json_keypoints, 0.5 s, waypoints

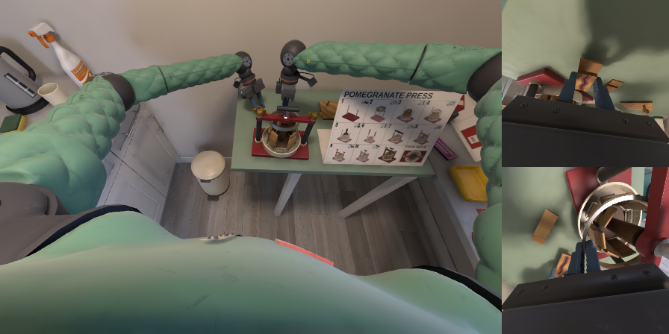R 737 -12 133, -20 -2 -98, -97 -9 21, 6. L 816 101 47, -34 -46 -82, 81 -59 0, 31. Base. Camera 132 14 715, 47 9 -88, 19 -98 0
{"right": {"points": [761.8, -9.7, 250.3, 749.8, -11.0, 130.2, 724.7, -13.4, 135.6]}, "left": {"points": [856.9, 157.0, 145.5, 836.9, 86.3, 47.2, 796.0, 116.3, 47.1]}, "base": [0.0, 0.0, 0.000]}

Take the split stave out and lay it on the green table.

{"right": {"points": [762.8, -10.0, 250.3, 747.5, -11.5, 130.9, 728.0, -13.3, 135.1]}, "left": {"points": [858.0, 158.8, 119.0, 825.2, 95.7, 21.8, 808.7, 107.7, 21.7]}}
